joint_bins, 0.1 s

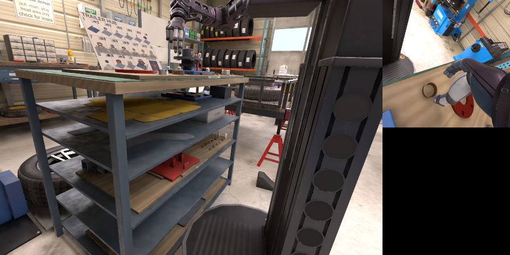R joints 67 59 -75 122 104 -66 -48, 355 -106 958, 0 0 -100, -25 97 0, 55, tips 13 6 104, 20 73 105, 5 73 105, -9 33 56, -18 33 50. Torso joints 686. Base. Camera 86 562 891, 28 -91 -30, -95 -31 5

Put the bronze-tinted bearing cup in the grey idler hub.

126 127 127 127 126 129 128 174 128 128 128 128 128 128 128 128 128 128 128 128 128 128 128 128 128 128 128
